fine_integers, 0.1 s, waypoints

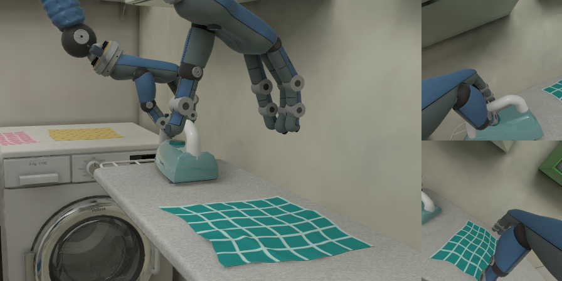R 719 -217 1080, 0 0 -100, 100 0 0, 154, tips 26 -17 196, 37 167 199, 7 168 200, -22 168 194. L 802 209 1007, 34 -21 -92, -94 -4 -34, 21, tips 27 -49 198, 37 -98 200, 8 -96 199, -22 -95 194. Camera 348 -928 1189, 42 89 -18, 90 -43 3
71851,-21710,108016,-22217,-22201,37,15360,2630,-1731,19637,3711,16702,19851,696,16783,19960,-2208,16840,19372,80153,20946,100711,-21150,21080,-6055,2149,2651,-4946,19822,3663,-9769,20018,750,-9600,19949,-2190,-9514,19443

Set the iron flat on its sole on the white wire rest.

71863,-21801,108063,-22221,-22205,19,15360,2630,-1731,19637,3712,16702,19851,695,16783,19960,-2208,16840,19372,80152,20911,100789,-21165,21073,-6053,840,2747,-6346,19418,3663,-8919,19717,748,-9246,19778,-2189,-9361,19291
